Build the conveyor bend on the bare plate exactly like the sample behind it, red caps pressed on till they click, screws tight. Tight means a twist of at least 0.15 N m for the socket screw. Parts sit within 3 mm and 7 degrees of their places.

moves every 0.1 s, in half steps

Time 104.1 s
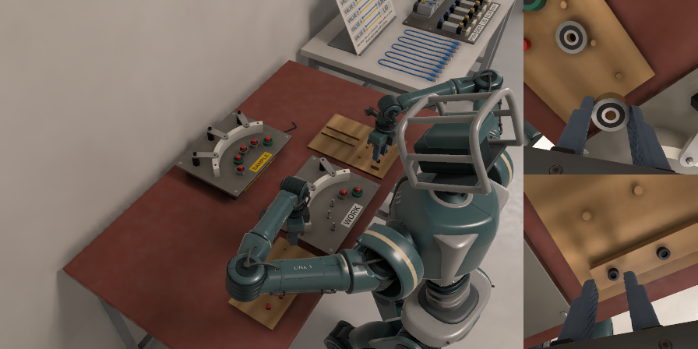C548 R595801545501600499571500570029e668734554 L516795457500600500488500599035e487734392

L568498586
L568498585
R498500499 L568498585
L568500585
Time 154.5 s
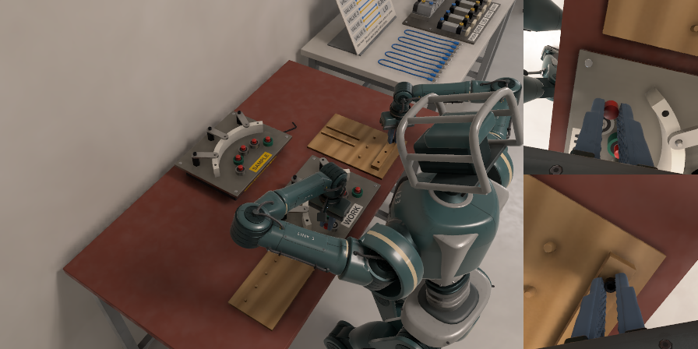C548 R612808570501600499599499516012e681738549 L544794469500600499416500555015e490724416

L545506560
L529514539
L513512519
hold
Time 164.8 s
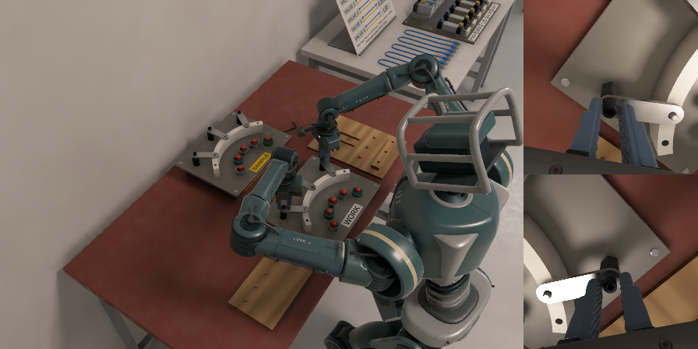C548 R546799542502600500459501591020e613711544 L510798488501600500600499490020e488734417

R500500500500452500500 L499500502500448500500
R500500500500406500500 L500500500500406500500
R500500500497386501500 L500500500500386500500e501490498
R500500500498384499500 L500500500502384501500
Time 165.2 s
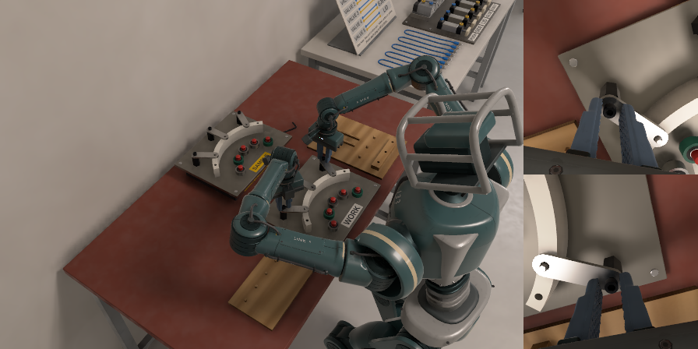C548 R546799542501600499415501553020e615715546 L510798488501600500587499548020e488733417

R499498502500384500500 L500500500502384501500
R498500499500382500500 L499502497500382500500e502490501
R498500499500382500500 L500500500500382500500
R500500500500382500500 L500500500500382500500
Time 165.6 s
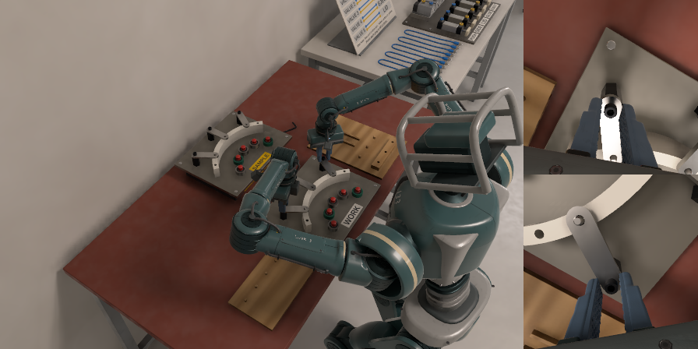C548 R546799542502600500402502478020e616720549 L510798488500600501529499596020e489731417

R500500500499380502500e506512506 L500500500500380500500
R500498500500382500500 L500500500500382500500e502490501
R500498500500384500500 L500500500500384500500
R500500500498382499500 L500500500502382501500e503488499
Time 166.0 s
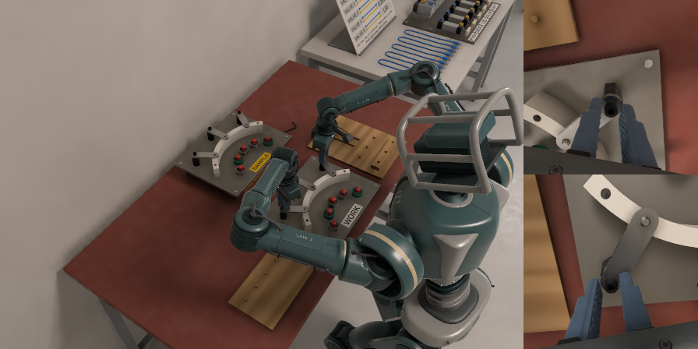C548 R546799542501600500466501406020e617723550 L510798488501600500434500576020e489730417

R500500500498380499500 L500500500502380501500
R500500500500384500500 L500500500500384500500
R500500500500382500500 L500500500500382500500e503488503
R498500499500382500500 L500500500500382500500
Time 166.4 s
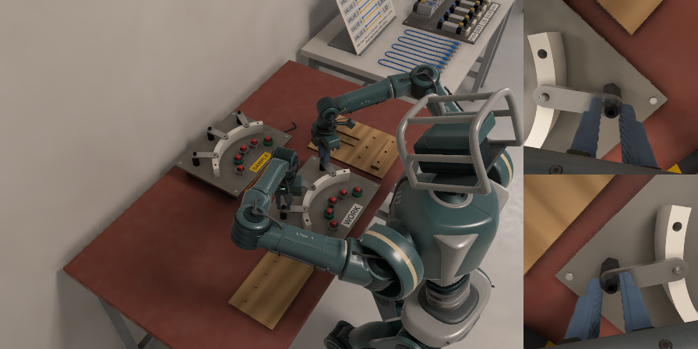C548 R546799542502600500553499415020e618727552 L510798488501600501400501495020e490727417

R500500500500382500500e501508503 L500500500500382500500
R500498500498384499500 L500500500500382500500
R500498500498384499500 L500498500502384501500e504482499
R500500500500382500500 L500500500500382500500
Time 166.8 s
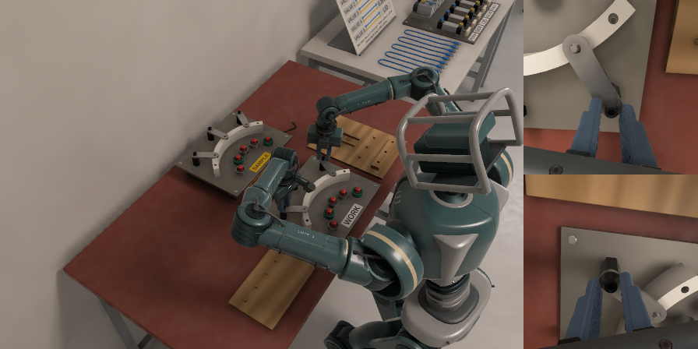C548 R546799542502600499599498488020e618729552 L510798488501600501441501419020e490725418

R500500500500382500500 L500500500500384500500
R498500499500382500500e499508502 L500500500500382500500
R500500500500384500500 L500500500500382500500
R500498500500382500500 L500500500500382500500e509478505
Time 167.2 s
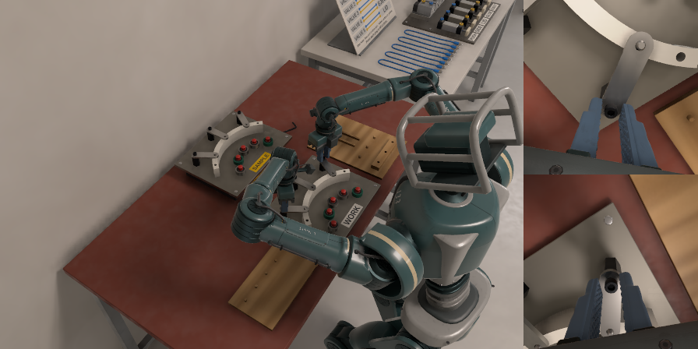C548 R546799542501600500579499562020e618731553 L510798488501600501516501401020e491722418

R500500500500382500500 L500500500500384500500
R500500500498390499500e502504501 L501500498500392500500
R500500500498432499500 L500500500500432500500
R500500500500476500480 L500500500500476500480
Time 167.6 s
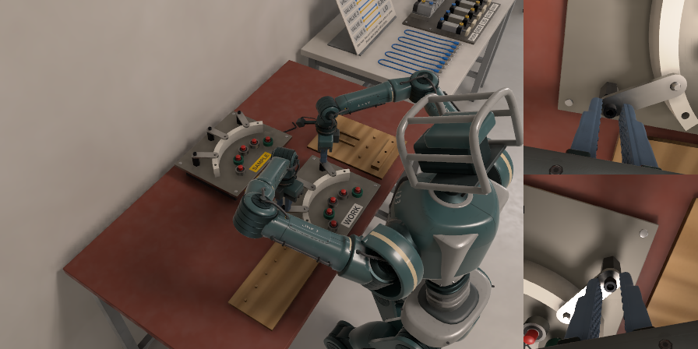C548 R546798542502600499508501600020e619733553 L510798488501600501583500444020e493718419

R500500500
hold
hold
hold
hold
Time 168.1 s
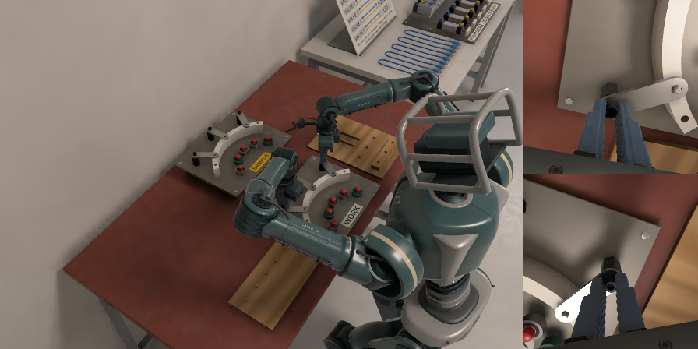C548 R546798542502600499504501600013e619733553 L510798488501600501585500448012e493718419

R500500500500546500500 L500500500500546500500
R500500500500592500500 L500500500498592499500
R500500500502608501500 L500500500498608499500
R500500500500610500500e499488497 L500500500500610500500
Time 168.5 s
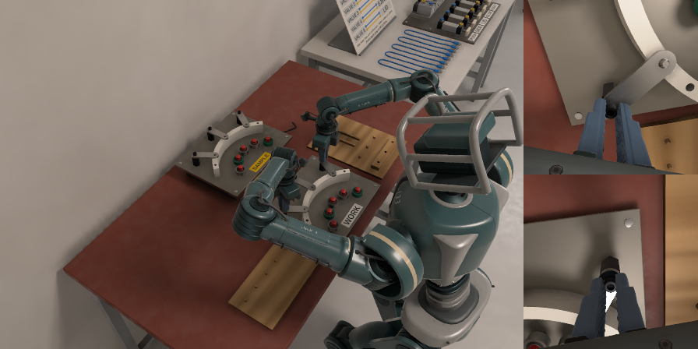C548 R546798542501600500556500583013e619732553 L510798488501600500545500411012e492721419

R500500500500608500500 L500500500500608500500
R500500500500610500500 L500500500500608500500
R500500500500610500500 L500500500500610500500e497508497
R500500500500610500500 L500500500500612500500
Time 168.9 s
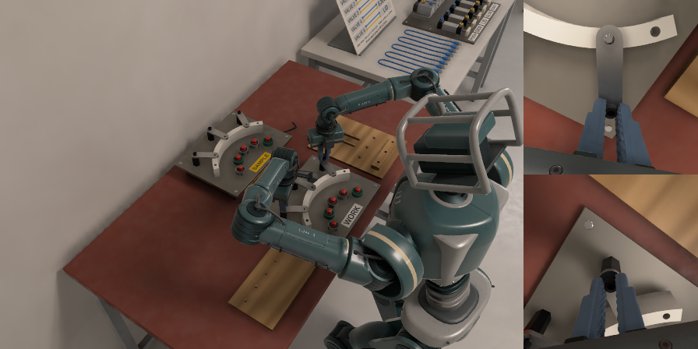C548 R546799542501600500599499515013e618730552 L510798488501600500464501407012e491724418

R500500500500608500500e497488497 L500500500501608498500
R500500500500610500500 L499500502501610498500
R500500500500608500500 L499500502500610500500
R500500500500608500500e498484495 L499500502500608500500
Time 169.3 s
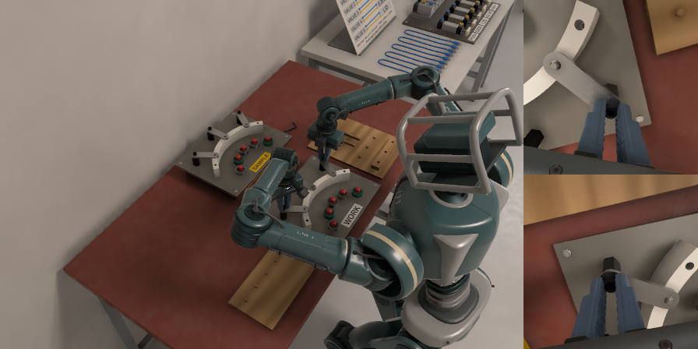C548 R546799542501600500578499438013e618728552 L510798488501600500407501463012e490727418

R500500500500610500500 L499500502500610500500
R500500500500610500500 L501500503500610500500e499502497
R500500500500610500500 L501500503501608498500
R500500500500610500500 L501500503501610498500
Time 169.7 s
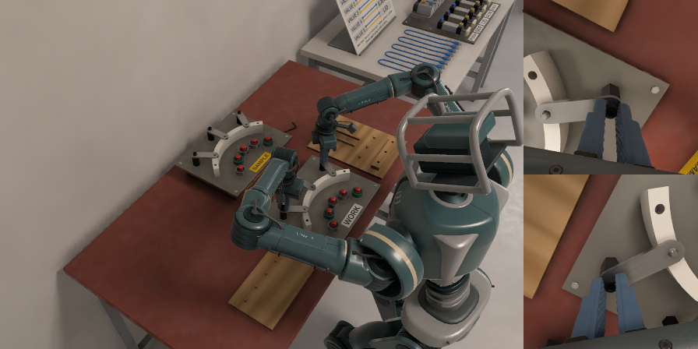C548 R546799542501600500506500400013e618725551 L510798488500600500410500544012e489728417

R500500500500608500500 L501500503501610498500
R500500500500610500500e496480492 L501500503501610498500
R500500500501610498500 L502500501501610498500
R500500500501608498500 L502500501502608501500e499504497
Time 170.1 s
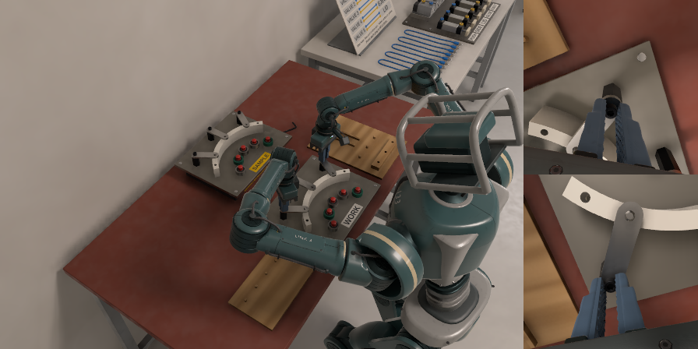C548 R546799542501600500430501428013e617721549 L510798488501600500472500596012e489731417

R500500500500608500500 L502500501500608500500
R499502502500610500500 L502500501500610500500
R499502502500610500500 L502500501501610498500
R501502503502610501500 L502500501498610499500e499506502
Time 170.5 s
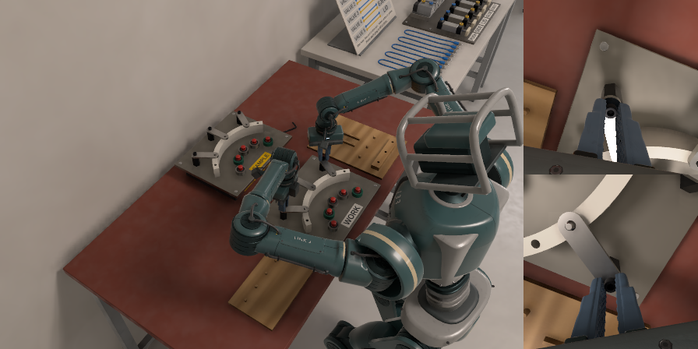C548 R546799542501600499400501492013e616718548 L510798488500600501542499591012e488733416

R502502501503610499500 L502500501498610499500
R502502501501608498500e491476484 L502500501500610500500
R502502501500608500500 L502500501500610500500e500502500
R502502501500602500500 L502500501500602500500
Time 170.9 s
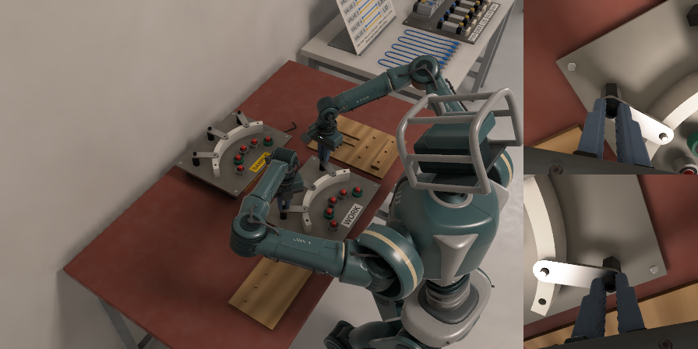C548 R546799542501600500434501576013e614713545 L510798488501600501598499519012e488734417

R502502501500562500500 L502500501500562500500
R502502501501522498510 L502500501500524500510
R502502501501504498508 L502500501500504500507
hold
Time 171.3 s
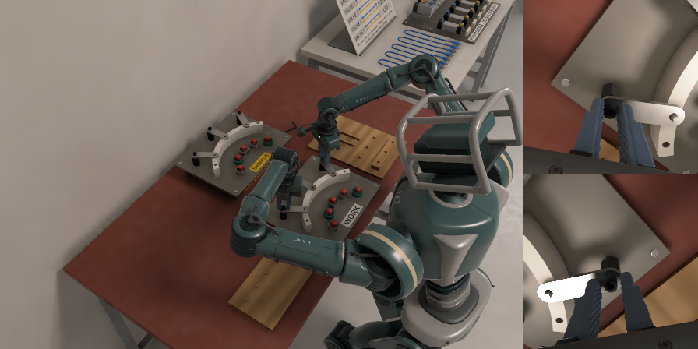C548 R546799542502600500458501591021e613712544 L510798488501600501600500491019e488734417

hold
R498498499500492500500 L498500499500492500500
R498498499500450500500 L498500499500450500500
R499500502500404500500 L498500499500406500500
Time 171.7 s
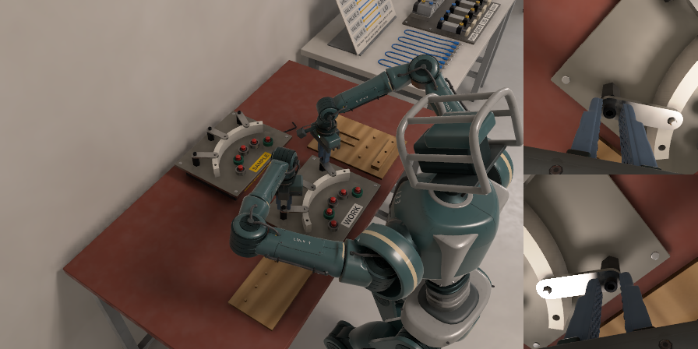C548 R546799542502600500445501583021e614713544 L510798488501600501600499506019e488734417

R500500500498384499500 L500500500500384500500e501490498
R500500500497382501500 L500500500500382500500
R500500500499384502500 L500500500500384500500
R500500500500382500500 L500500500501382498500e502490501
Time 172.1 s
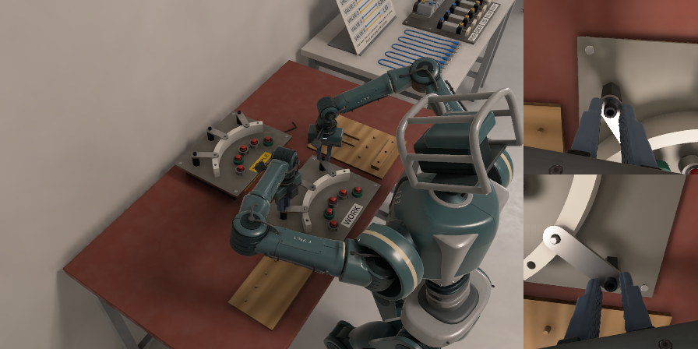C548 R546799542501600500401501510021e616718548 L510798488500600501559499581019e488733417

R498500499500382500500 L500500500501380498500
R500500500500382500500e504516508 L500500500500382500500
R500500500500382500500 L500500500500382500500
R500500500500382500500 L500500500500382500500
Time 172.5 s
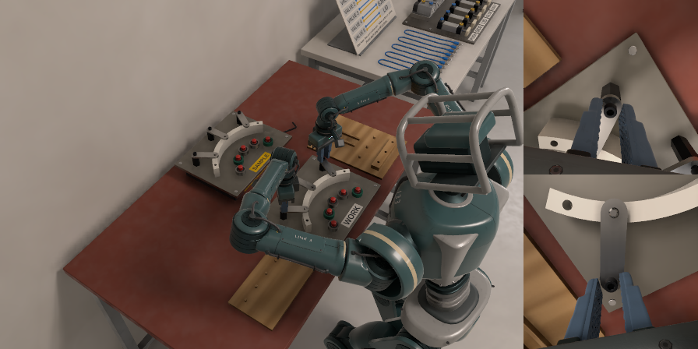C548 R546799542502600500430501428021e617722550 L510798488501600501473500596019e489731417

R500500500498382499500e504514506 L500500500500382500500e502488501
R500500500500380500500 L500500500500380500500
R500500500499382502500 L500500500500382500500
R500500500500384500500 L500500500500384500500e503490503
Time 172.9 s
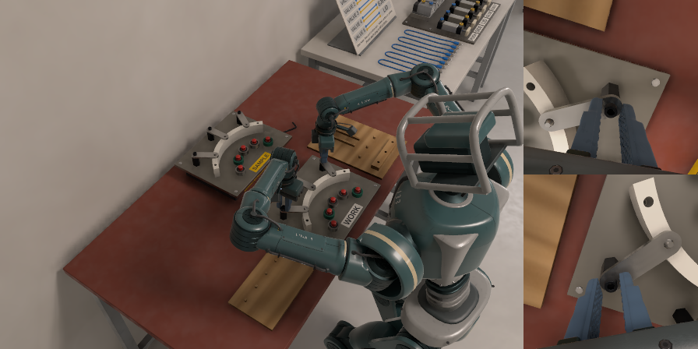C548 R546799542501600500513500401021e618725551 L510798488501600501408501539019e489729417

R500500500500384500500 L500500500500384500500
R500500500498382499500e501510503 L500500500500382500500
R500500500498380499500 L501500498500380500500e504484501
R498500499500382500500 L501500498500382500500
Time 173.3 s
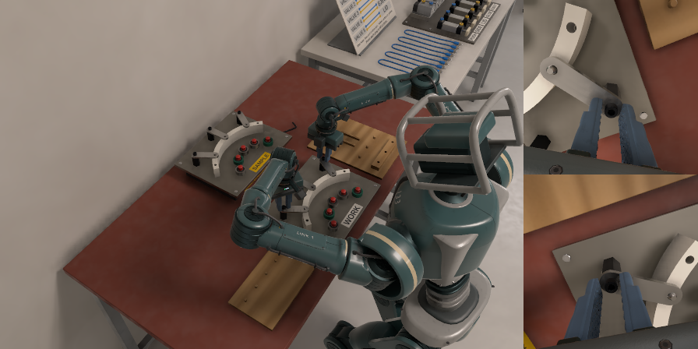C548 R546799542502600499585498448021e618728552 L510798488501600501412501452019e490726417

R500502500500382500500 L500500500500384500500
R500500500500382500500 L500500500500382500500
R500500500500384500500 L499500502499382502500e506484506
R500500500500382500500 L500500500500382500500
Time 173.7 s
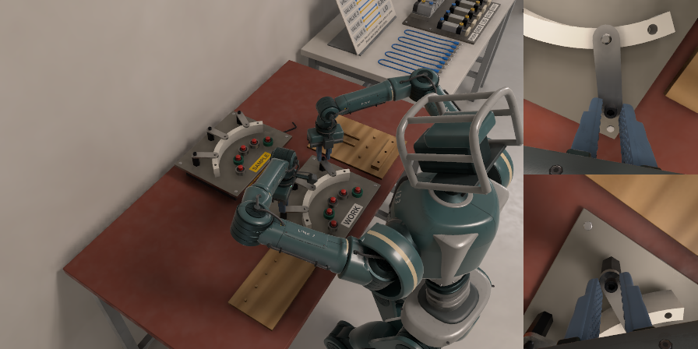C548 R546799542501600500594499533021e618731553 L510798488501600501481501402019e491724418

R500500500500380500500e502502501 L500498500500382500500
R500500500500382500500 L500500500500382500500
R500500500500382500500 L500500500500380500500e507482504
R500500500500390500500 L500500500500388500500
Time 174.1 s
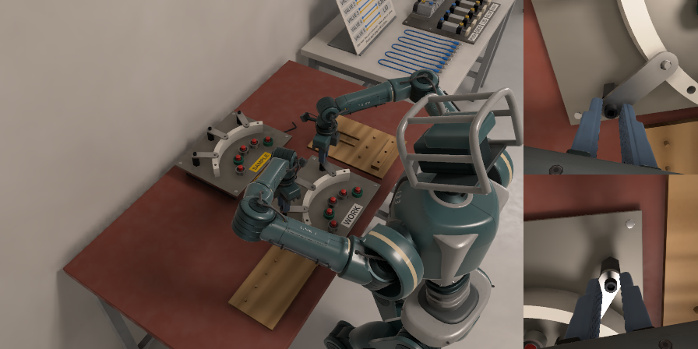C548 R546799542501600500533500594021e619732553 L510798488501600501565500424019e492720418

R500500500500432500500 L500500500500432500500
R500500500500476500480 L500500500500478500481
hold
L500500500500500500500
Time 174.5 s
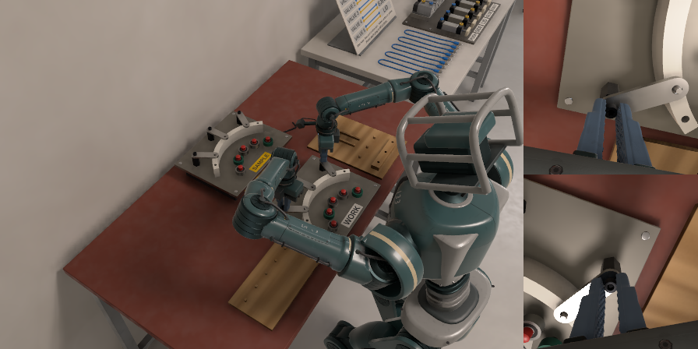C548 R546799542501600500502500600013e619733553 L510798488501600501585500448012e492719419

hold
hold
hold
R500500500500546500500 L500500500500546500500
R500500500500592500500 L500500500500592500500
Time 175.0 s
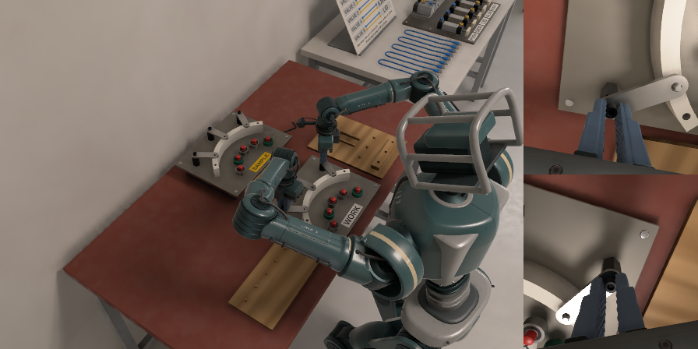C548 R546799542501600500507500600013e619733553 L510798488501600501583500444012e492720419

R500500500500608500500e499488497 L500500500500610500500e496510499
R500500500500608500500 L500500500498610499500
R500500500500610500500 L500500500498610499500
R500500500500610500500 L500500500500608500500
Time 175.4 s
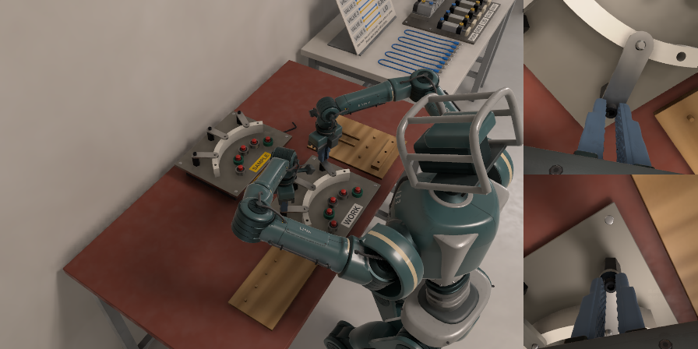C548 R546799542501600500583499555013e619731553 L510798488501600500506500400012e491723418

R500500500500610500500e499488497 L500500500500610500500
R500500500500608500500 L500500500500608500500
R500500500500610500500 L500500500501610498500
R500500500500608500500 L500500500501610498500
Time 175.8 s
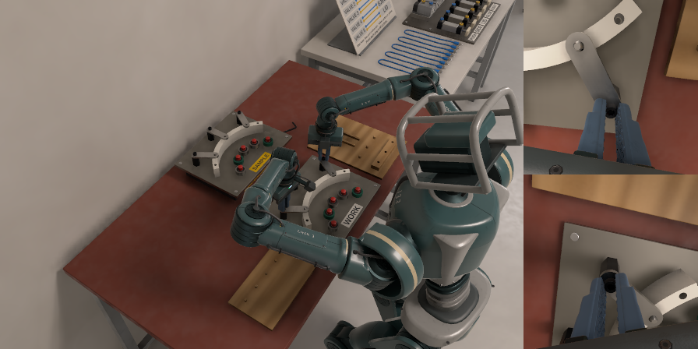C548 R546799542501600500597499476013e618729552 L510798488501600500430501428012e490726418

R500500500500610500500e498486495 L500500500500612500500e498506499
R500500500500610500500 L502500501500610500500
R500500500500608500500 L502500501500608500500
R500500500500608500500 L502500501500608500500
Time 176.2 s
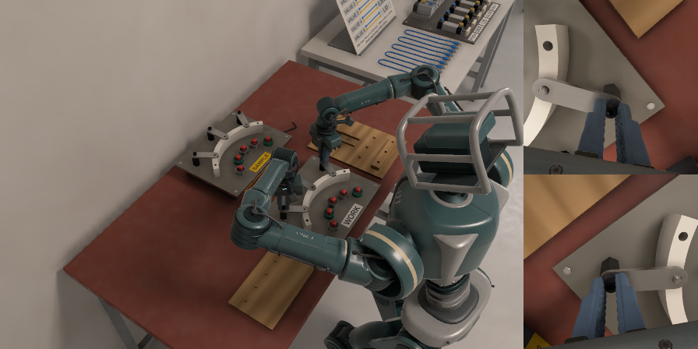C548 R546799542501600499556499417013e618727552 L510798488501600500400501494012e489728417

R500500500500610500500e496484494 L502500501500610500500e498506499
R500500500500610500500 L502500501501610498500
R500500500501608498500 L502500501501610498500
R499500502501610498500 L502500501500610500500
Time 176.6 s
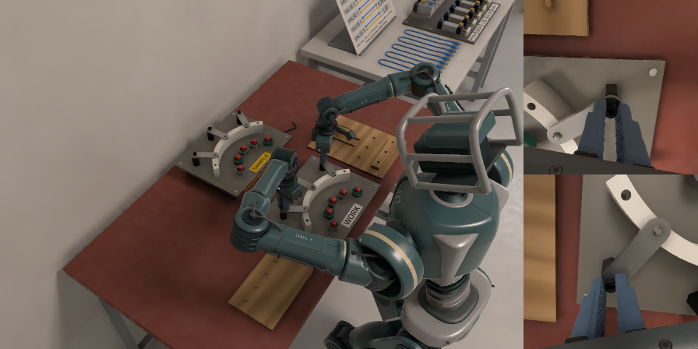C548 R546799542502600499467500406013e617724551 L510798488501600501436500577012e489730417

R499502502502610501500 L502500501500610500500e500502500
R499502502502610501500e496482492 L502500501500610500500
R499502502500610500500 L502500501498610499500
R499502502500608500500 L502500501498610499500
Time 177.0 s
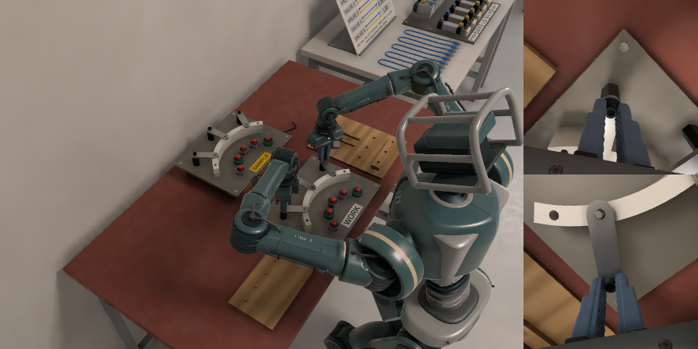C548 R546799542501600499408501461013e616720549 L510798488500600501513499599012e489731417

R501502503503608499500 L502500501500610500500
R501502503503608499500e491480489 L502500501500608500500
R502502501500610500500 L502500501498608499500
R502502501500610500500 L502500501498610499500
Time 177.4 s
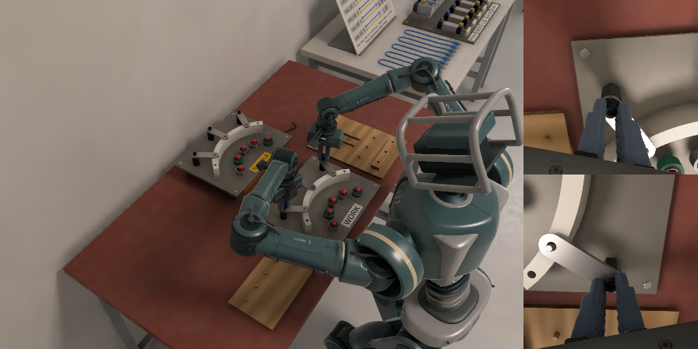C548 R546799542501600499409501542012e615717547 L510798488500600501582499557012e488734417

R502502501501608498500e491476484 L502500501500610500500e500502500
R502502501501602498500 L502500501500602500500
R502502501501564498500 L502500501500564500500
R502502501500522500510 L502500501500524500510
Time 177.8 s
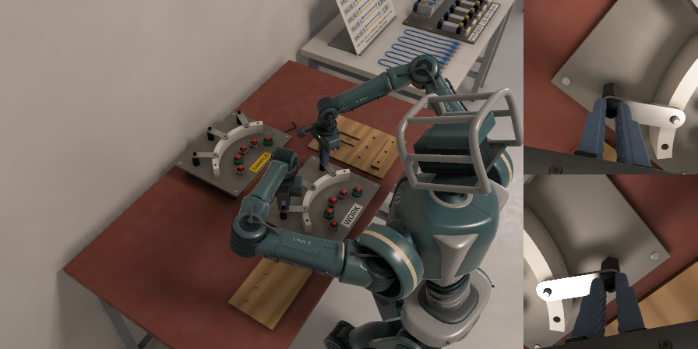C548 R546799542501600500456501590012e614712544 L510798488500600501600500492012e488734416

R502502501500502500508 L502500501500504500508
hold
hold
R498498499500492500500 L498500499500492500500
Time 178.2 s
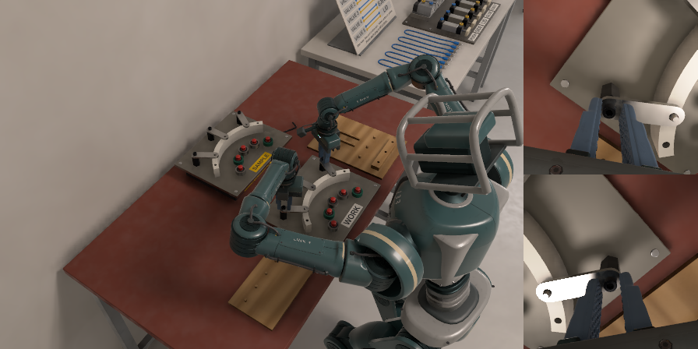C548 R546799542501600500457501590020e614712544 L510798488501600501599500490020e488735417

R498500499500450500500 L498500499500454500500
R500500500500406500500 L500500500500414500500
R501500503500386500500 L500500500500398500500e502490505
R499500502500384500500 L500500500500396500500
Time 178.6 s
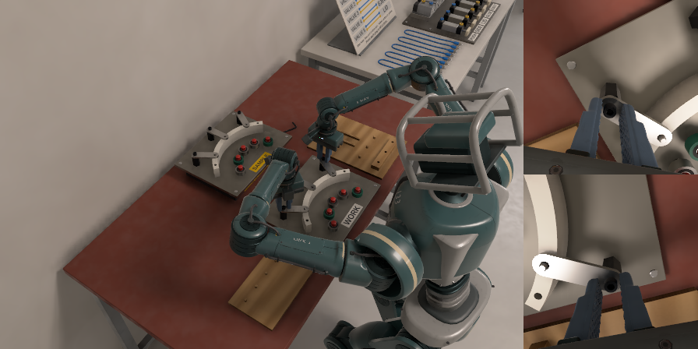C548 R546799542501600500414501552020e615716547 L510798488500600501591499541020e488734417

R500500500500382500500 L500500500500394500500
R500500500500382500500 L500500500501394498500
R500500500500380500500 L500500500500394500500e502490501
R500500500500382500500 L500500500500394500500
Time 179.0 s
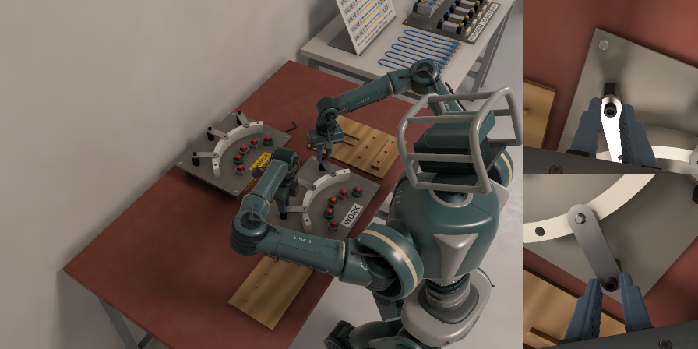C548 R546799542502600500406501465020e616721549 L510798488501600500534499594020e489732417

R500500500498382499500e504512506 L500500500500394500500
R500500500498384499500 L500500500500396500500
R498500499500380500500 L500500500502394501500
R500500500500382500500 L500500500502394501500e503488499
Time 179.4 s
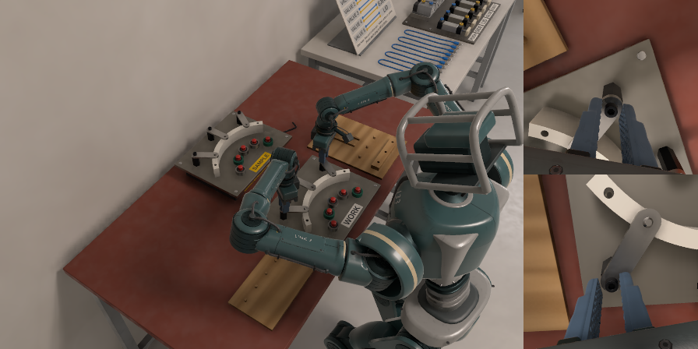C548 R546799542502600500469500405020e617724551 L510798488501600501455500589020e489731417

R501500498500384500500 L500500500500396500500
R500500500499382502500e505508504 L500500500500396500500
R500500500498384499500 L500500500500396500500
R500500500500382500500 L500500500500400500500
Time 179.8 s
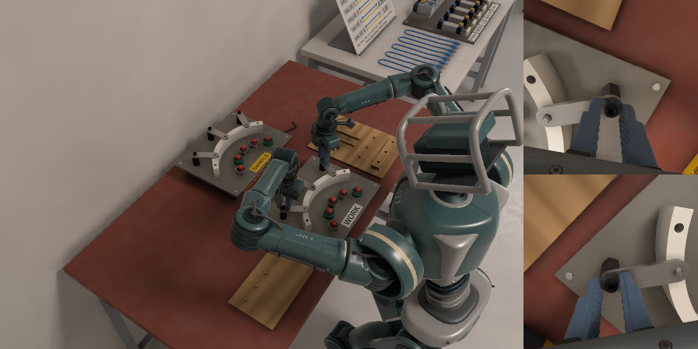C548 R546799542502600500554499416020e618727551 L510798488501600501405500531020e489729417

R500500500500382500500 L500500500500438500500
R500500500500382500500 L500500500500480500480
R500500500500382500500
R500500500498384499500e499508502
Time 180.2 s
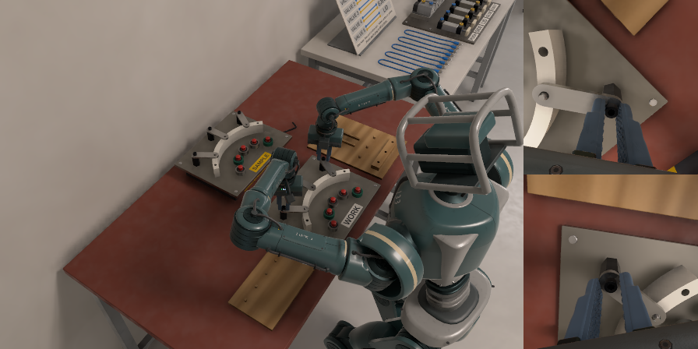C548 R546799542501600500600499490020e618730553 L510798488501600501400501503012e489729417

R500500500498382499500
R500500500500382500500
R500500500500382500500
R500500500500382500500e502502501
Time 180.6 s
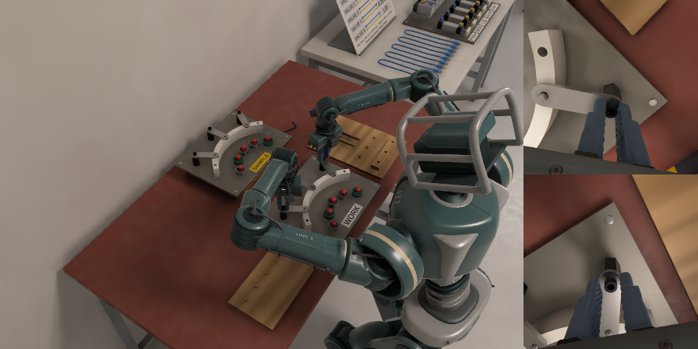C548 R546799542502600499570499572020e619733553 L510798488501600501400501503012e489728417

R500500500500382500500
R500500500500390500500
R500502500500432500500
R500500500500476500480
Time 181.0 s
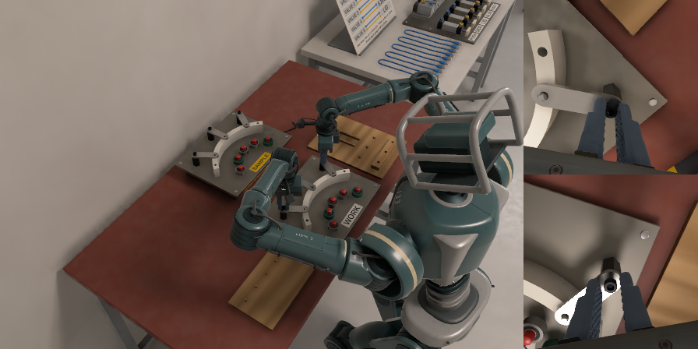C548 R546799542501600500503500600020e619734553 L510798488501600501400501503012e489729417

hold
hold
hold
hold
hold
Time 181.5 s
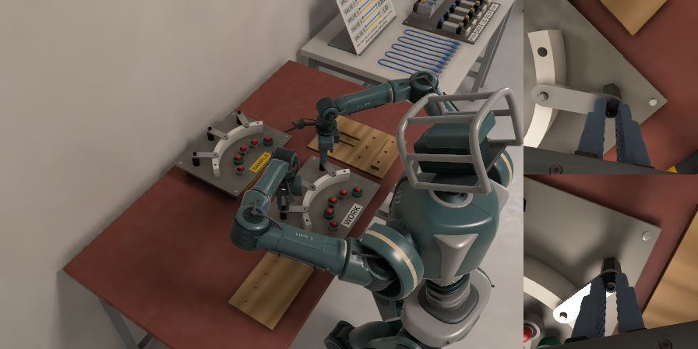C548 R546799542502600500502500600012e619734553 L510798488501600501400501503012e489729417

R500500500500548500500 L500500500500524500500
R500500500500594500500 L500500500500548500500
R500500500500608500500e499488497 L500500500500556500500e500500500
R500500500500608500500 L500500500500556500500
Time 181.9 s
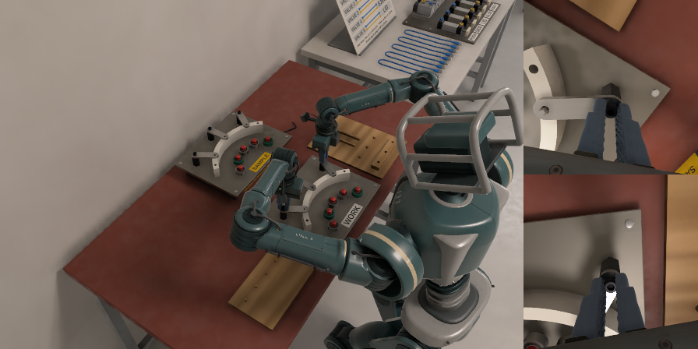C548 R546799542502600499554500584012e618732553 L510798488501600501405500532012e489729417

R500500500500608500500 L500500500500556500500
R500500500500610500500 L500500500500556500500
R500500500500610500500 L500500500500554500500
R500500500500610500500e497486497 L500500500500554500500
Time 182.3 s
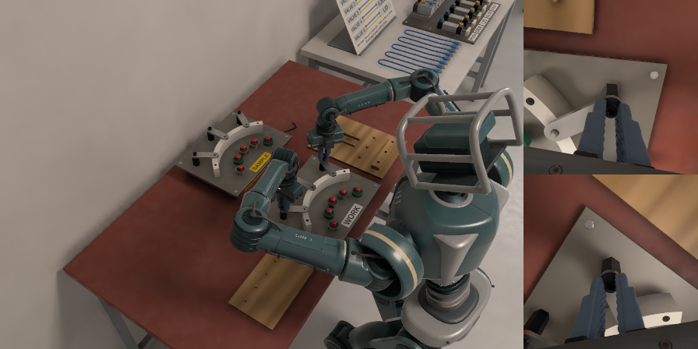C548 R546799542501600499599499517012e618731553 L510798488501600501427500568012e489730417

R500500500500608500500 L500500500500556500500
R500500500501608498500 L500500500500556500500
R500500500501608498500 L500500500500556500500
R500500500500610500500e499484496 L500500500500556500500
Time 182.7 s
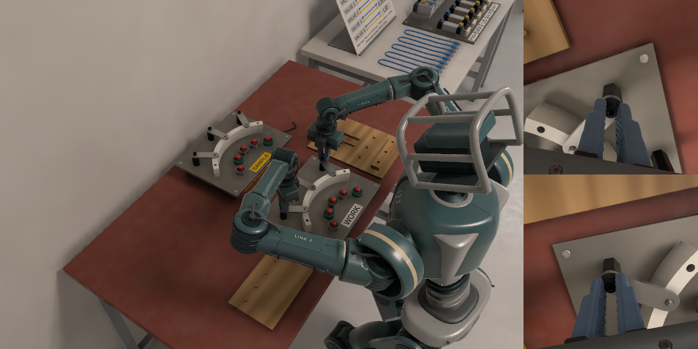C548 R546799542502600499579498439012e618729552 L510798488501600501462499592012e489731417

R500500500502610501500 L500500500500556500500
R500500500502610501500 L500500500500556500500e501498503
R500500500500608500500 L500500500498556499500
R500500500500610500500 L500500500500556500500
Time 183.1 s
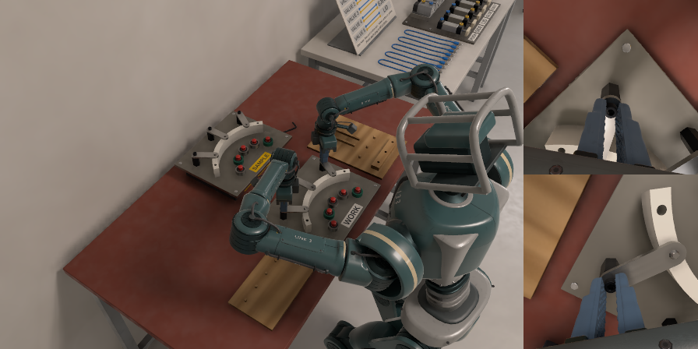C548 R546799542501600500508499400012e618726551 L510798488501600501504499600012e489732417

R500500500500610500500 L500500500500556500500
R500500500500610500500e496480492 L500500500500556500500
R500500500500610500500 L500500500500556500500
R499500502501610498500 L500500500500556500500
